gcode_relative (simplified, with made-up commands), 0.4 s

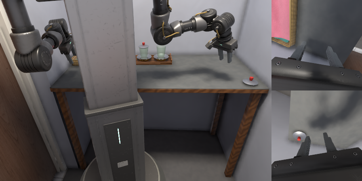R 50 -638 127, 10 -36 -93, 97 25 0, 39. L 397 149 130, 32 -13 -94, -88 34 -34, 61. Base. Camera -697 54 511, 83 -21 -52, -28 -96 -5

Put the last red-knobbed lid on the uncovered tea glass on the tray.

T1 G91 G1 X-62.0 Y-59.9 Z-23.8 A-0.1 B-0.1 C-4.1 S38.6
